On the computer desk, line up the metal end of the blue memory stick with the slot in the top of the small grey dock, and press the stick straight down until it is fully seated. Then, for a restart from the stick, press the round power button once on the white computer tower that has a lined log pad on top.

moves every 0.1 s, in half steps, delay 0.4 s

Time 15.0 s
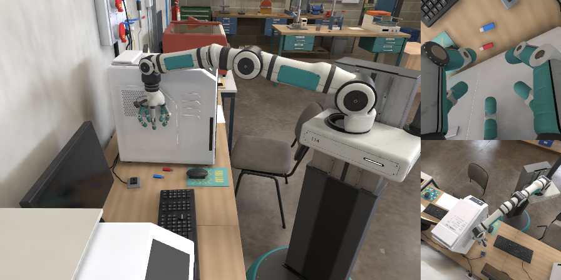C529 R443640546500600500489500599068t500458647i540487647m525534647r475533647l460487647e537563508

R503536499e502540501
R503540499e500540500
R503538499e502540501
R504532500e500536500
R503526499e502534501
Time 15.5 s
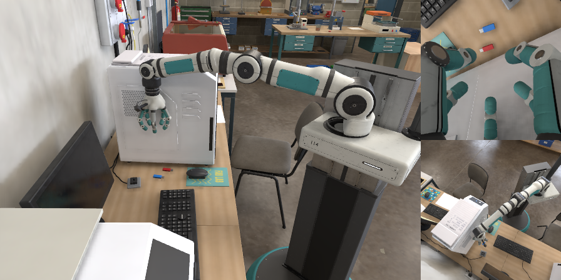C529 R444646546500600500489500599068t500458647i540487647m525534647r475533647l460487647e537566508

R504526500e500532500
R503526499e503532499
R503524499e503532499
R503528499e503536499
R504532500e500538500
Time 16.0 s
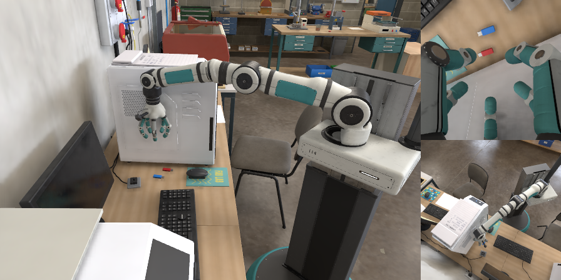C529 R443655546500600500489500599068t500458647i540487647m525534647r475533647l460487647e537576508

R504530500e500536500
R503530499e503536499
R503530499e503538499
R503534499e500542500
R503532499e502538501
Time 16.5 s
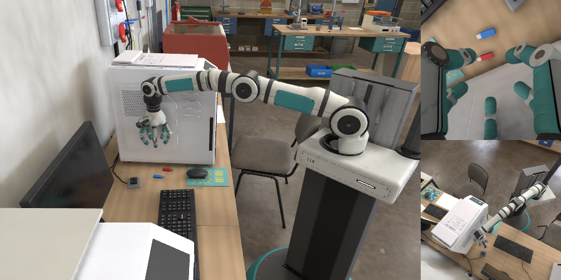C529 R443664546500600500489500599068t500458647i540487647m525534647r475533647l460487647e537584508

R503530499e502534501
R503524499e503530499
R504524500e503530499
R504530500e500536500
R503532499e502538501
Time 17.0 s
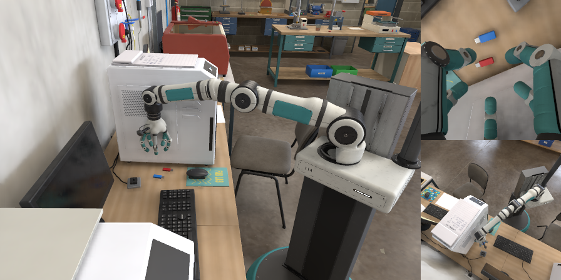C529 R443673546500600500489500599068t500458647i540487647m525534647r475533647l460487647e537594508

R503526499e500534500
R503528499e503536499
R503536499e502542501
R503534499e500540500
R503530499e501536498
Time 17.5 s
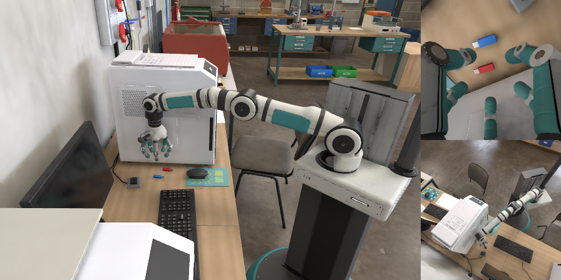C529 R443681546500600500489500599068t500458647i540487647m525534647r475533647l460487647e537602508

R503532499e503538499
R503536499e502542501
R503532499e500538500
R503524499e503532499
R503514499e503528499
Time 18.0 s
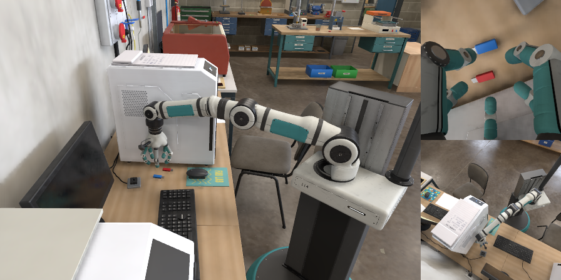C529 R443691546500600500489500599068t500458647i540487647m525534647r475533647l460487647e537611508

hold
hold
hold
hold
hold
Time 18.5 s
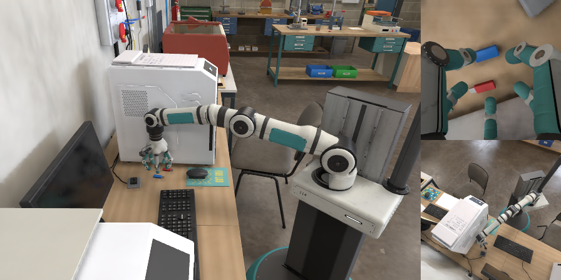C529 R443698546500600500489500599068t500458647i540487647m525534647r475533647l460487647e537620508

R507508492t500502500i498501500m498498500r502498500l502501500
R512516484500498500500t500505500i495502500m496496500r504496500l505502500
R516524477l505502500
R517532475500498500500t500505500i494501500m497495500r503496500l506501500
R511534481499498502500t500505500i495501500m497496500r503496500l505501500
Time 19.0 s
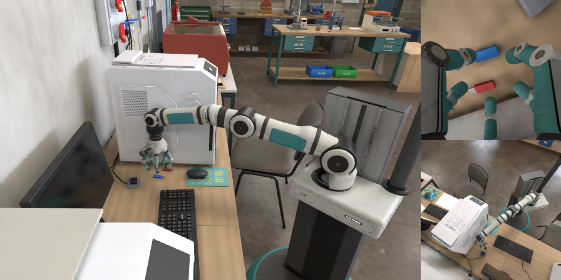C529 R443698546500600500489500599068t500458647i540487647m525534647r475533647l460487647e537620508

R505528491t500502500i496501499m498497499r502497499l504501499
R504520498t500505498i492503497m495493497r505493497l508503497
R503512499t500502500i497501500m499498500r501498500l503501500
R503506499t500504501i497501501m498497501r502497501l503501501
Rt500502501i498501501l502501501
